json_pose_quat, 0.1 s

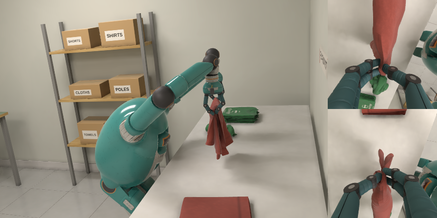R 474 -129 323, 0 0 -100, -97 -22 0, 0, tips 0 -8 143, 12 8 145, -12 8 145. L 431 112 321, 0 0 -100, -98 -22 0, 0, tips 0 7 142, 12 -9 145, -12 -10 145. Base. Camera 819 -1686 809, -34 90 -27, 94 33 -11
{"right": {"position": [0.474, -0.129, 0.323], "rotation": [0.000, -0.782, 0.623, -0.003], "gripper": 0.000, "thumb": [0.000, -0.008, 0.143], "index": [0.012, 0.008, 0.145], "middle": [-0.012, 0.008, 0.145]}, "left": {"position": [0.431, 0.112, 0.321], "rotation": [0.001, -0.781, 0.624, 0.001], "gripper": 0.000, "thumb": [0.000, 0.007, 0.142], "index": [0.012, -0.009, 0.145], "middle": [-0.012, -0.010, 0.145]}, "base": [0.000, 0.000, 0.000]}

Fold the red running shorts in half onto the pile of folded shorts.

{"right": {"position": [0.473, -0.129, 0.324], "rotation": [0.001, -0.782, 0.623, -0.003], "thumb": [0.000, 0.011, 0.131], "index": [0.012, -0.008, 0.138], "middle": [-0.012, -0.008, 0.137]}, "left": {"position": [0.430, 0.112, 0.322], "thumb": [0.000, -0.010, 0.132], "index": [0.012, 0.008, 0.137], "middle": [-0.012, 0.007, 0.137]}, "base": [-0.001, -0.013, 0.000]}
